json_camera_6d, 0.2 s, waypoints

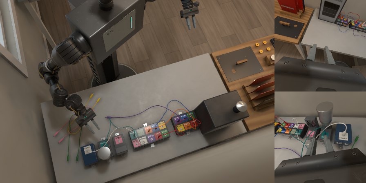R -244 223 1326, 52 78 34, -76 60 -23, 26. L 363 -426 1502, 27 92 29, -94 32 -14, 26. Base. Camera 1489, 2 -33 -94
{"right": {"position": [-0.244, 0.223, 1.326], "rotation": [0.386, 0.145, -0.911, -0.763, 0.605, -0.227], "gripper": 0.026}, "left": {"position": [0.363, -0.426, 1.502], "rotation": [0.219, 0.237, -0.946, -0.939, 0.316, -0.139], "gripper": 0.026}, "base": [0.000, 0.000, 0.000]}

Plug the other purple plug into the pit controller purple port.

{"right": {"position": [-0.244, 0.223, 1.326], "rotation": [0.386, 0.145, -0.911, -0.763, 0.605, -0.227], "gripper": 0.026}, "left": {"position": [0.363, -0.425, 1.502], "rotation": [0.219, 0.237, -0.947, -0.939, 0.316, -0.139], "gripper": 0.026}, "base": [0.000, 0.000, -0.053]}
